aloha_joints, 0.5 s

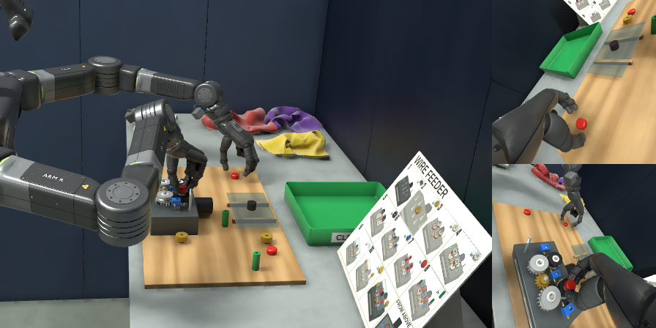R joints 92 28 -72 110 64 -78 42, 498 -2 106, 0 0 -100, 80 60 0, 16, tips 15 31 124, 24 63 125, 7 62 125, -10 43 56, -22 41 51. L joints 100 44 -94 67 99 -50 -12, 675 262 42, 0 0 -100, -84 54 0, 48, tips 15 -17 125, 24 -80 126, 6 -80 125, -10 -40 66, -22 -39 59. Torso joints 182. Base. Camera 340 -1445 762, 19 91 -38, 98 -18 8
[1.746, 0.760, -1.640, 1.176, 1.727, -0.876, -0.209, 0.50, 0.015, -0.017, 0.125, 0.024, -0.080, 0.126, 0.006, -0.080, 0.125, -0.010, -0.040, 0.066, -0.022, -0.039, 0.059, 1.605, 0.493, -1.255, 1.917, 1.111, -1.366, 0.741, 0.17, 0.015, 0.031, 0.124, 0.024, 0.063, 0.125, 0.007, 0.062, 0.125, -0.010, 0.043, 0.056, -0.022, 0.041, 0.051, 0.182, 0.000, 0.000, 0.000]

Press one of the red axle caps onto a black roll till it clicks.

[1.736, 0.760, -1.640, 1.175, 1.724, -0.867, -0.212, 0.35, 0.015, -0.024, 0.123, 0.024, -0.072, 0.126, 0.007, -0.071, 0.124, -0.010, -0.041, 0.065, -0.021, -0.039, 0.059, 1.597, 0.495, -1.259, 1.919, 1.102, -1.360, 0.742, 0.01, 0.017, 0.049, 0.119, 0.023, 0.055, 0.123, 0.006, 0.054, 0.122, -0.010, 0.043, 0.056, -0.021, 0.042, 0.051, 0.182, 0.000, 0.000, 0.000]
